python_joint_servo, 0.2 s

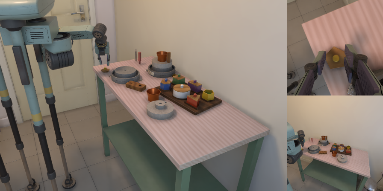R joints -120 91 78 141 106 103 -103, 431 335 70, 4 43 -90, 100 -9 0, 36. Torso joints 613. Base. Camera 475 -1202 650, 12 87 -48, 99 -14 0
arm.servo_j([-2.092, 1.589, 1.367, 2.461, 1.843, 1.797, -1.790])
arm.gripper.move(0.036)
torso.move(0.613)
base.move(0.000, 0.000, 0.000)

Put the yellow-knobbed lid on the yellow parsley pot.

arm.servo_j([-2.093, 1.599, 1.388, 2.461, 1.851, 1.776, -1.796])
